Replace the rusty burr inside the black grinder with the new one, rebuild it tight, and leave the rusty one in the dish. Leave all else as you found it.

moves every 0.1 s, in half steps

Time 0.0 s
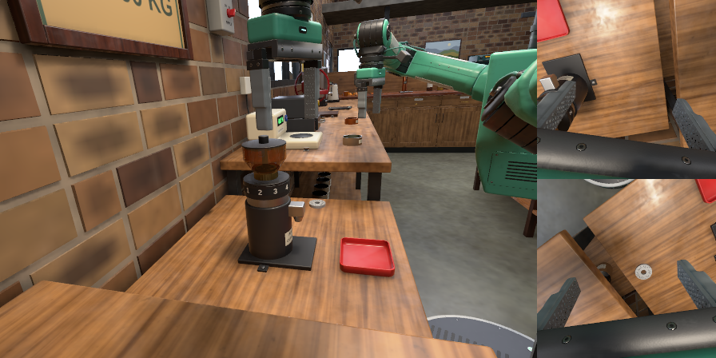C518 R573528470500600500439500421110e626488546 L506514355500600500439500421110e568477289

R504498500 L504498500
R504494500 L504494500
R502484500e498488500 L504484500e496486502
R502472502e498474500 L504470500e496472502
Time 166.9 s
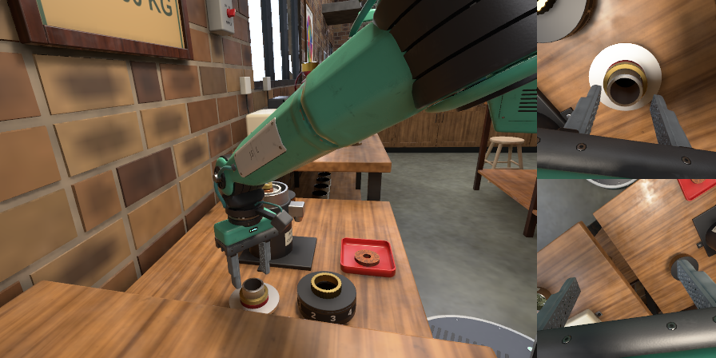C518 R573493470501600500439500421110e626453546 L484590369500600500419500441056e534492304

L504514504
L502524502
L502530502
L502524500
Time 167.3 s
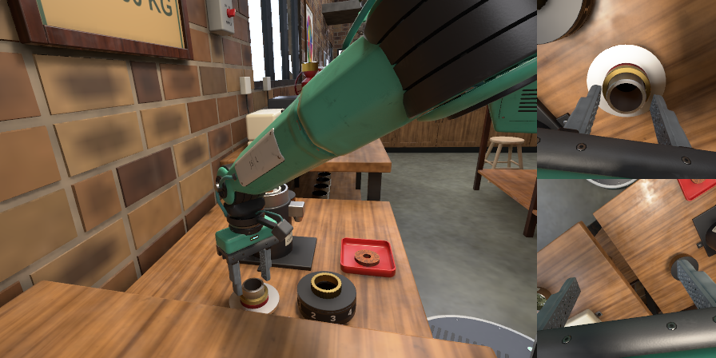C518 R573493470501600500439500421110e626453546 L485596370500600500419500441056e532493306

L502512500
hold
hold
hold
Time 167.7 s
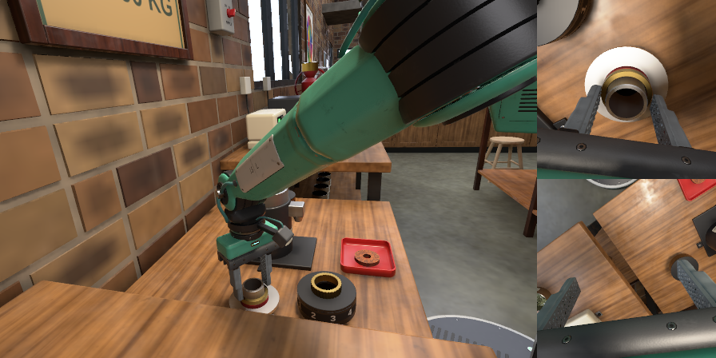C518 R573493470500600500439500421110e626453546 L485598370500600500419500441056e532494306

L502498500500500500460
L502498500500500500460
L502498500500500500460
L502498500500500500490
L502498500500500500490
L502494500500500500490
L502490500
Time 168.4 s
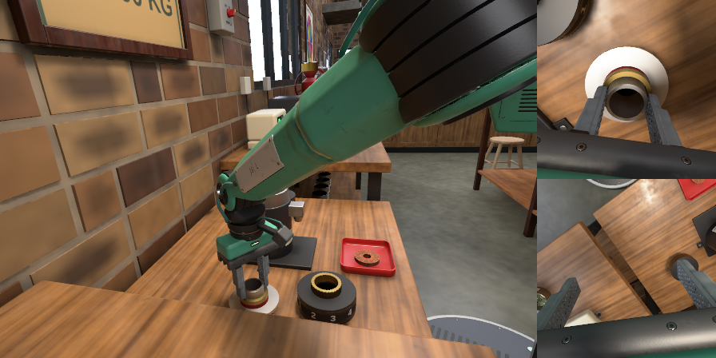C518 R573493470501600500439500421110e626453546 L485598369500600500419500441043e532494306

L502480502
L504470502
L504454500500494502500
L502436502500486502500
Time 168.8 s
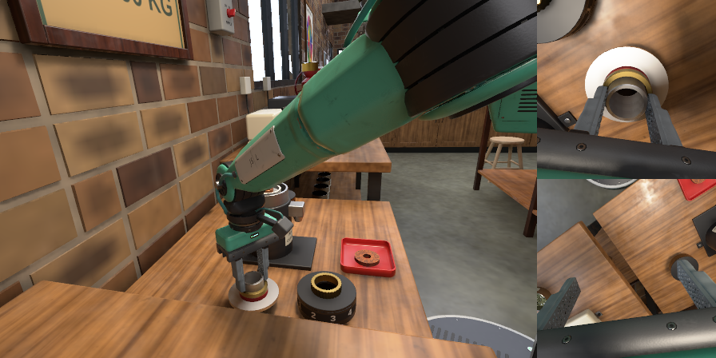C518 R573493470501600500439500421110e626453546 L485592370500600500420500439043e533492304

L502414508500480500500
L504400512500476500500
L506392520500474500500
L508394528500474500500
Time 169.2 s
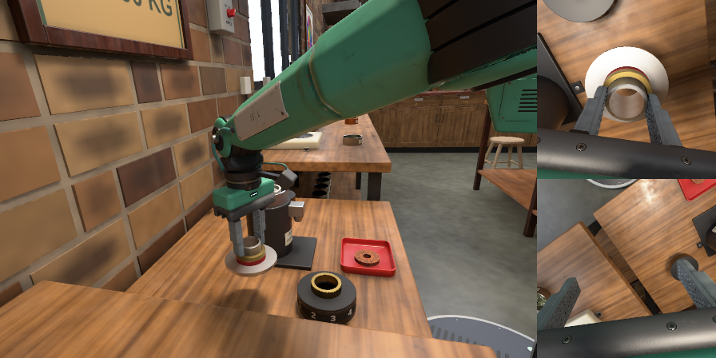C518 R573493470501600500439500421110e626453546 L485572372500600500432500426043e536488301

L510396540500474500500
L511400548500474500500
L513408560500474500500
L515418570500474500500e462496540
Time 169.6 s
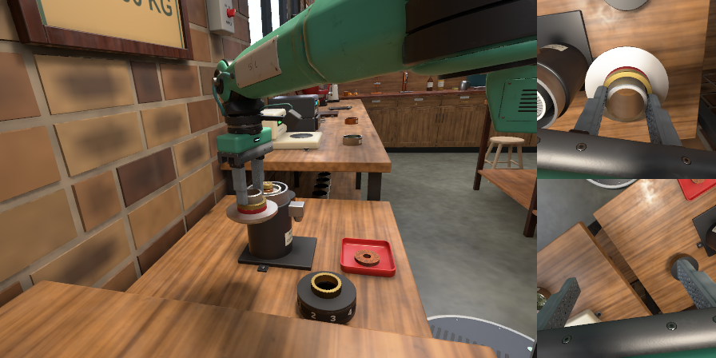C518 R573493470501600500439500421110e626453546 L487551383500600500449500414043e534487303

L517430582500474500500
L519442590500474500500
L521464598500474500500
L521484598502474500500
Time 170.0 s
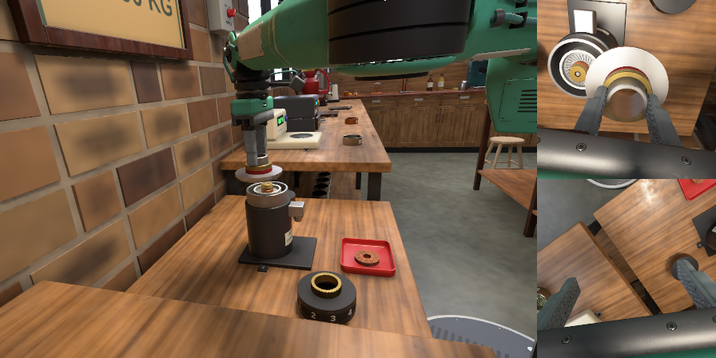C518 R573493470501600500439500421110e626453546 L491539402500600499467499406043e524487316

L519510588502476500500
L517530570500478500500
L512534542500484500500
L506526516502490502500
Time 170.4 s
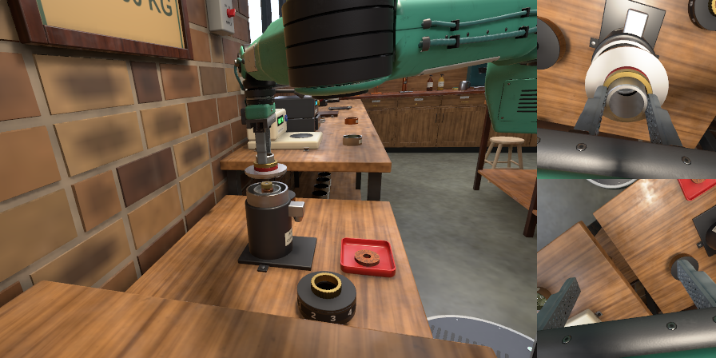C518 R573493470501600500439500421110e626453546 L494545418500600499483499401043e517491329

L504510502
L504498500500500500500
hold
hold
